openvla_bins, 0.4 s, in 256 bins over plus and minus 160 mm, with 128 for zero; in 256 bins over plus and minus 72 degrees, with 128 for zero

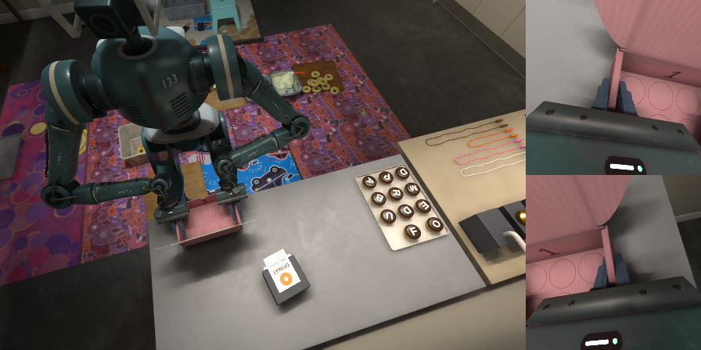R -303 220 935, 21 91 35, -95 27 -13, 9. L -97 157 960, 19 92 34, -96 25 -13, 16. Base. Camera 946, -2 -48 -88

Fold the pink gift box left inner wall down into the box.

128 128 128 128 128 128 3 128 130 132 128 128 128 1 128 128 128
